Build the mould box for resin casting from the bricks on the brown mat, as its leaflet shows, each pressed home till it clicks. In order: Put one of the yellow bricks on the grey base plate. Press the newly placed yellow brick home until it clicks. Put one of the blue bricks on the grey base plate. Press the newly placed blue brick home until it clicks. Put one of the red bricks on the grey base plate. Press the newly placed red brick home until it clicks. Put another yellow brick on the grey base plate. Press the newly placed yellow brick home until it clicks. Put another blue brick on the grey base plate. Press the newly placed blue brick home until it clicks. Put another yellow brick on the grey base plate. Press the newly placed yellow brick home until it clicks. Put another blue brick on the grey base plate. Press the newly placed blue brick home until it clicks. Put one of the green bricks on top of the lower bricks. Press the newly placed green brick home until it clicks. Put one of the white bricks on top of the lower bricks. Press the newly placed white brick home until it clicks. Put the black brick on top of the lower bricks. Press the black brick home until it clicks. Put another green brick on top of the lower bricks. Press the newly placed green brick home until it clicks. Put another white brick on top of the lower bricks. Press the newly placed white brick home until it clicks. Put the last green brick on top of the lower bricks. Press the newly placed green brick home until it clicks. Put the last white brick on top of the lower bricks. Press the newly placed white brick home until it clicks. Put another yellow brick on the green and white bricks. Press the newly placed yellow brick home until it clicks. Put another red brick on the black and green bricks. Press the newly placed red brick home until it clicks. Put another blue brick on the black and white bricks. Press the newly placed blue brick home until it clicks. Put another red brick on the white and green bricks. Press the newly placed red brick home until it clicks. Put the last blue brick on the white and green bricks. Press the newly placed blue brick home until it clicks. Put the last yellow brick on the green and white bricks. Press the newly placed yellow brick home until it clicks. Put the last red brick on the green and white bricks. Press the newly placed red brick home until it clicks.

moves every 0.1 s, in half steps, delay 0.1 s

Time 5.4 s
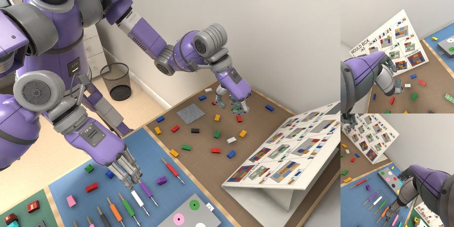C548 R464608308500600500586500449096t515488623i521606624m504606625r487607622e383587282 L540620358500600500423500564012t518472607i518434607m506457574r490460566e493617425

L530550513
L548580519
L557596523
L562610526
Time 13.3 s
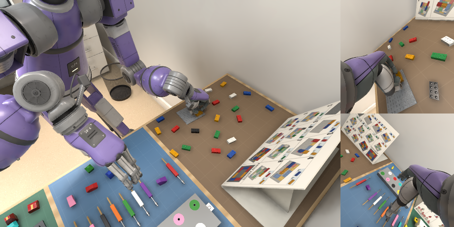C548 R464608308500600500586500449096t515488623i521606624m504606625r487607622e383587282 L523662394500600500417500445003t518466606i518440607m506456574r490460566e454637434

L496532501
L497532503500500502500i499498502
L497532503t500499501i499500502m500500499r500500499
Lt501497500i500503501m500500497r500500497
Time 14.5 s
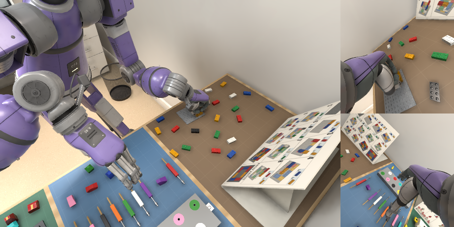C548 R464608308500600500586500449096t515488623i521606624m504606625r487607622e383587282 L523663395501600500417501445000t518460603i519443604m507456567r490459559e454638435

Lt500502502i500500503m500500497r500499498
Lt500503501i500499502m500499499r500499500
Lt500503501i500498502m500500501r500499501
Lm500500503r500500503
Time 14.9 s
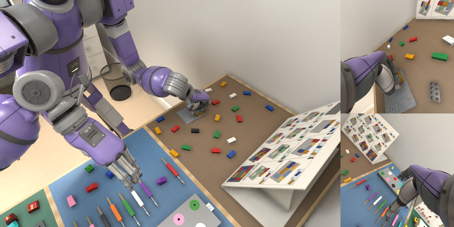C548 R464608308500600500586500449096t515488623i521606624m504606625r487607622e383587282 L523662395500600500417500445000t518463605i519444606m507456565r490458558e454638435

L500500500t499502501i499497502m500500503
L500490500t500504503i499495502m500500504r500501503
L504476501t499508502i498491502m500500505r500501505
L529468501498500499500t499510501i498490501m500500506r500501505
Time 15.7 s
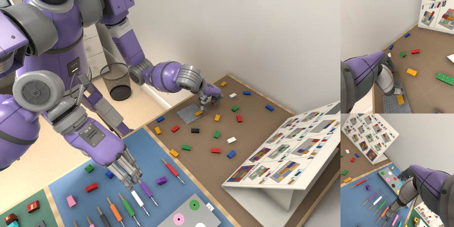C548 R464608308500600500586500449096t515488623i521606624m504606625r487607622e383587282 L541656396503600496418500443016t517475607i517431608m507456574r490460566e466634431

L634500510490496492500t500500499e600458521
L635500512490496492500e591454511
L632500511488496493500
L632500509489496490500
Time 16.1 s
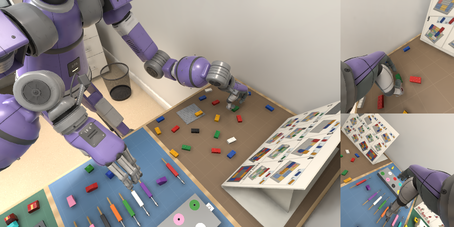C548 R464608308500600500586500449096t515488623i521606624m504606625r487607622e383587282 L569656398507599489419499441016t517475606i517431608m507456574r490460566e485625432

L630502509489496490500
L620510510489498490500
L601520508492498492500
L569528506494498493500
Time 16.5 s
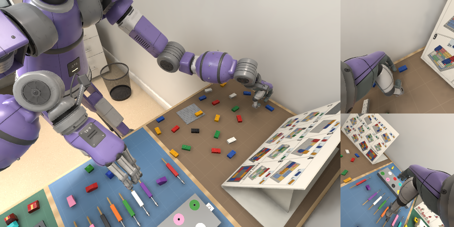C548 R464608308500600500586500449096t515488623i521606624m504606625r487607622e383587282 L593658400513598482421499439016t517475606i517431608m507456574r490460566e498613427

L546528503
L521520501
hold
L500502500
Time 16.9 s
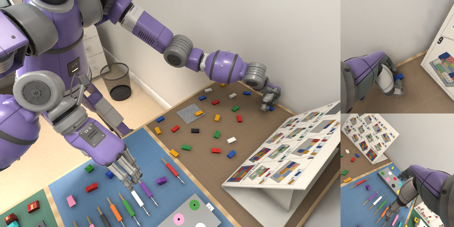C548 R464608308500600500586500449096t515488623i521606624m504606625r487607622e383587282 L599662401514597481421500439016t517475606i517431608m507456574r490460566e502607424

hold
L500502500t500497500i500503500
L500512500t501495500i501506500
L498520500
L498516499t500497500i501506500
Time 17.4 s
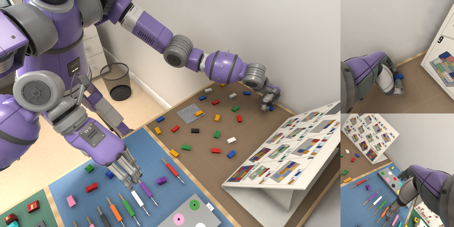C548 R464608308500600500586500449096t515488623i521606624m504606625r487607622e383587282 L599663401515597481421500439013t517473607i517434608m507456574r490460566e502607424

Li501506500
Lt500499500i501506500
Lt500498500i500506500
Lt500500499i500502499
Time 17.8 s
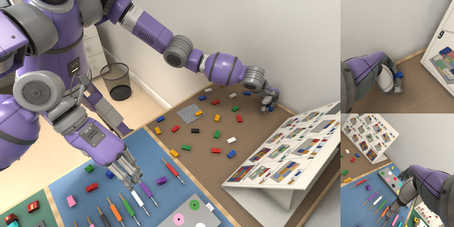C548 R464608308500600500586500449096t515488623i521606624m504606625r487607622e383587282 L598665400515597481421500439006t517470607i519441609m507456574r490460566e502607423

Lt500497498i500503497m500501499r500500499
Lt501493496i502506495m500500497r500500497
L500498502
L500488502t501493497i502509496m500500497r500500497
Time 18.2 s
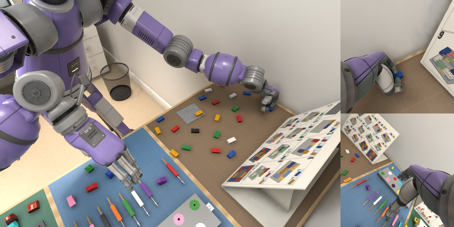C548 R464608308500600500586500449096t515488623i521606624m504606625r487607622e383587282 L599665400515597481421500439004t518468606i518442608m507456573r490460565e502607423

L498474500500504500500t500494497m500500497r500500497
L477464497500516500500m500500497
L447464494500532500500m500500497r500500497
L411478491500550500500e436578584
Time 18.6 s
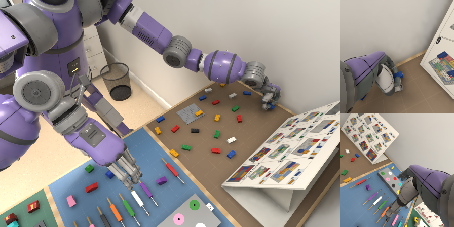C548 R464608308500600500586500449096t515488623i521606624m504606625r487607622e383587282 L595659400513597480417500445004t518467606i519441609m507456568r490460561e497614429

L390490488500564500500m500500497r500499497
L377500485500572502500
L378500482499572502500
L376502481499574502500i501510494m500499498r500499499
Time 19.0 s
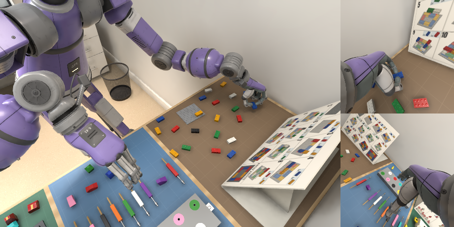C548 R464608308500600500586500449096t515488623i521606624m504606625r487607622e383587282 L573657397504597477401501486004t518467606i519441609m507456565r490459557e483626448

L378502482498572500500
L376502483500574502500
L378502482500572502500m500500499r500499499
L376502481499574502500
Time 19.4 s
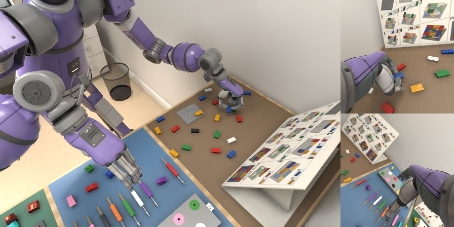C548 R464608308500600500586500449096t515488623i521606624m504606625r487607622e383587282 L547657393492597478407500536004t518467607i519441609m507455563r490458557e474626465

L380502482499570502500
L391506483499564502500
L408510485499556502500
L436514489500540502500
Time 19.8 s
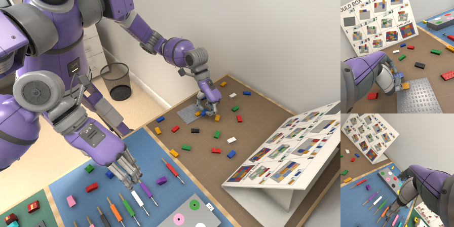C548 R464608308500600500586500449096t515488623i521606624m504606625r487607622e383587282 L524658390483597484433500575004t518467607i519441609m507455563r490457556e472622475

L459514493500524502500
L481510496500512502500
L494504499
hold
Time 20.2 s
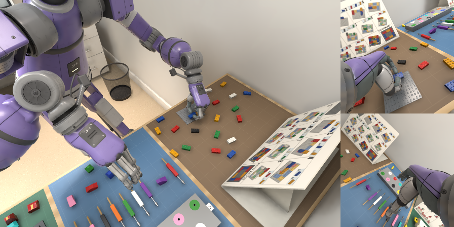C548 R464608308500600500586500449096t515488623i521606624m504606625r487607622e383587282 L516660388480597487446500584004t518467607i519441609m507455563r490457556e472622476

hold
L502504501494500508500
L505508503491500515500
L505510505488498517500
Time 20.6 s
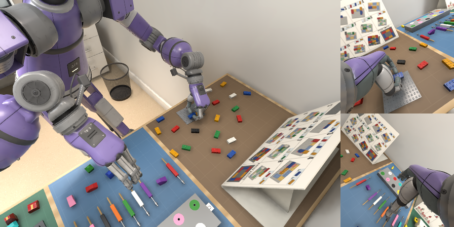C548 R464608308500600500586500449096t515488623i521606624m504606625r487607622e383587282 L516661388476596485446500584004t518467607i519441609m507455563r490457556e472622476

L505510503489498515500
L505510503492500510500
L505508503497500505500
L502506501
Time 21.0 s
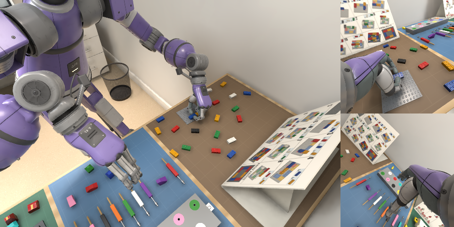C548 R464608308500600500586500449096t515488623i521606624m504606625r487607622e383587282 L517662389468592479446500584004t518467607i519441609m507455563r490457556e472622476

L502508500
L500512500
hold
L500504502
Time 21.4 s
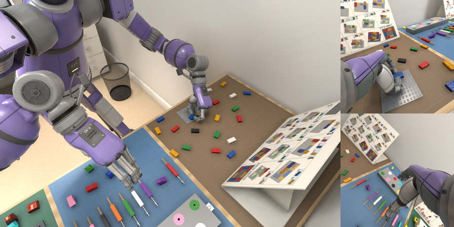C548 R464608308500600500586500449096t515488623i521606624m504606625r487607622e383587282 L517663389468592479446501584004t519467606i519441609m507455563r490457556e472622476

L500496502
hold
L500496500
hold
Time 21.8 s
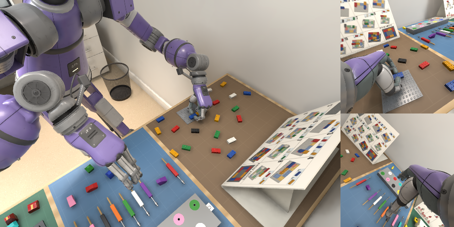C548 R464608308500600500586500449096t515488623i521606624m504606625r487607622e383587282 L517663389468592479446500584004t519467606i519441609m507455563r490457556e472622476

hold
L500504502499498502500
L500506502497498505500
L500508502
L500508500
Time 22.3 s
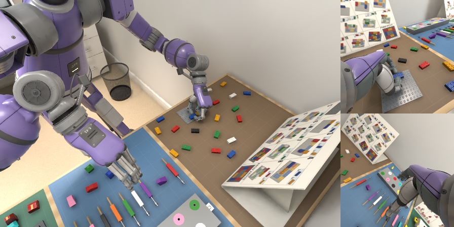C548 R464608308500600500586500449096t515488623i521606624m504606625r487607622e383587282 L517663389466591477445500583004t519467606i519441609m507455563r490457556e472622476

hold
Lt498495498
hold
hold
L500502502500498500500
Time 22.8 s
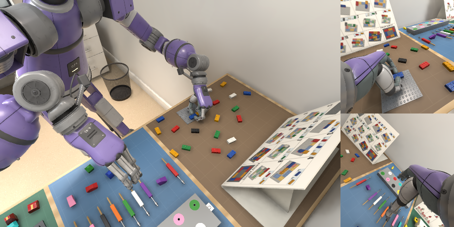C548 R464608308500600500586500449096t515488623i521606624m504606625r487607622e383587282 L517663389466591477445500583004t519467606i519441609m507455563r490457556e472622476

L501498504
L501500504
L499504502
L498508500
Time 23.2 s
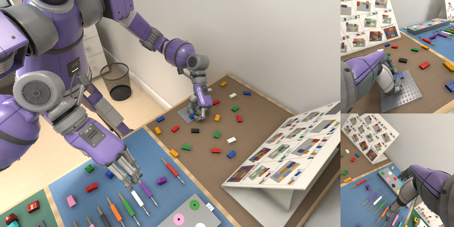C548 R464608308500600500586500449096t515488623i521606624m504606625r487607622e383587282 L517663390466591477444500583004t518468607i519442609m507455563r490457556e471622476

hold
L500502500
L498496500
L498494500
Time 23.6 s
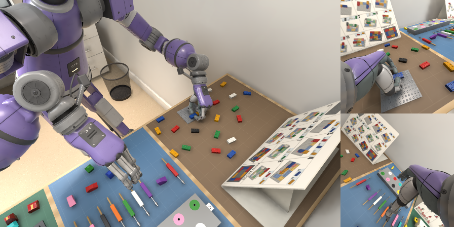C548 R464608308500600500586500449096t515488623i521606624m504606625r487607622e383587282 L517663390466591477444500583004t518468607i519442608m507455563r490457556e471622476

hold
hold
hold
L501500498497496505500
L501502496496494509500
